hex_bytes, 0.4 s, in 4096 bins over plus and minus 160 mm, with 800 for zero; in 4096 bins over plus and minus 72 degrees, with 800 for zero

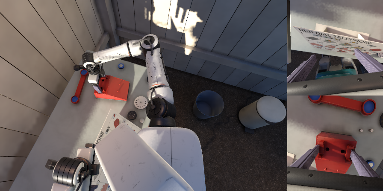R -270 956 450, -1 100 0, 11 0 99, 101. L -199 739 -23, 0 100 0, 3 0 100, 128. Base. Camera 1058, -1 93 36, 100 1 0

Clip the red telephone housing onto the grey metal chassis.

7FF808799800800800499800800800800800800000800800800
